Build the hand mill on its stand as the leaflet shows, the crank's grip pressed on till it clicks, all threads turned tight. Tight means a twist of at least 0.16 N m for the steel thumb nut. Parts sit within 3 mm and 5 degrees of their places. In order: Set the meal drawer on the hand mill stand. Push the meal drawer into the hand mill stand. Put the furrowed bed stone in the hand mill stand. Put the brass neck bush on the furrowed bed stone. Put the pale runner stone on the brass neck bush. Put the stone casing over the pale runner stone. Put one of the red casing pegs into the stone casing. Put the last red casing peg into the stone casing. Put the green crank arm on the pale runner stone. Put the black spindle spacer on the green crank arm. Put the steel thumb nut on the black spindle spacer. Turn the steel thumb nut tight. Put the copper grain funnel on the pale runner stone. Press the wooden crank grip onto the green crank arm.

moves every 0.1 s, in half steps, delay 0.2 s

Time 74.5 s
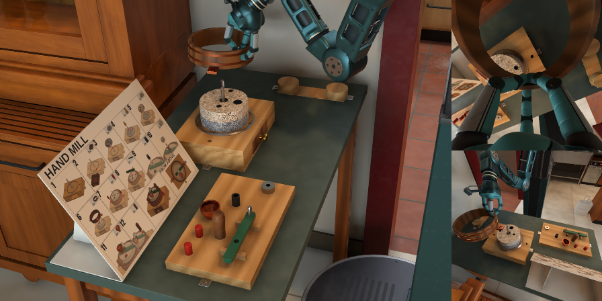C534 R500683640480597515597518515002t500495650i505503652m485509651e566673600

R494494403505512496500
R495498411505512496500m547474445
R496502428507510496500i456474436
R496504442507508496500i456474436
R498502467i456474436m547474445
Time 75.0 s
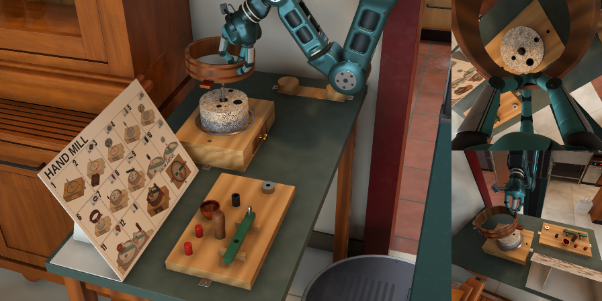C534 R498681614484597519599515504002t500495650i505503652m485509651e568675589

Ri456474436m547474445
Ri456474436m547474445
Ri456474436m547474445
R500498500503500501500i456474436m547474445
Ri456474436m547474445
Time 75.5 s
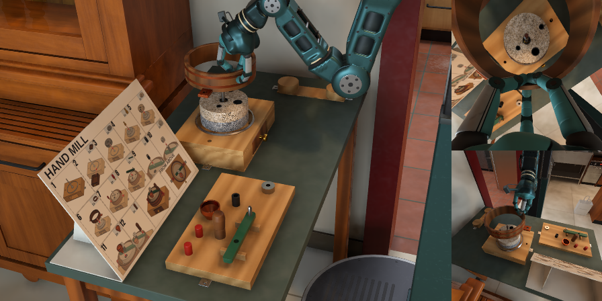C534 R498681606487597522599513501002t500495650i505503652m485509651e568675585

Ri456474436m547474445
Ri456474436m547474445
R501500502i456474436m547474445
R501512502499502498500i456474436m547474445
R500528500498504494500i456474436m547474445
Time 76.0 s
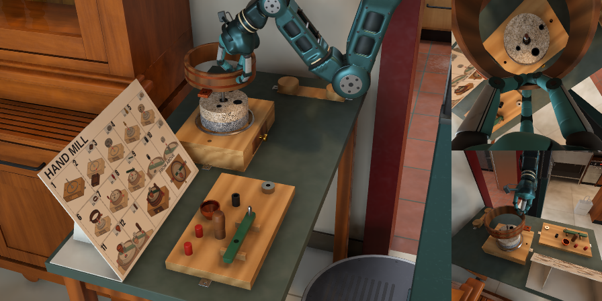C534 R498681606487597523599513501002t500495650i505503652m485509651e568675585

R500546500i456473436m547474445
R499562498i456473436m547474445
R500572500i456473436m547474445
R502572499i456473436m547474445
R502574499i456473436m547474445
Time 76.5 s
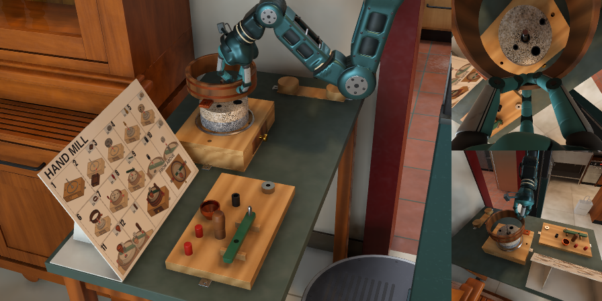C534 R498691606491597522600510499002t500495650i505503652m485509651e573676585

R500572500i456473436m547474445
R500562500i456473436m547474445
R500550500i456473436m547474445
R500534500i456473436m547474445
R502520499i456473436m547474445
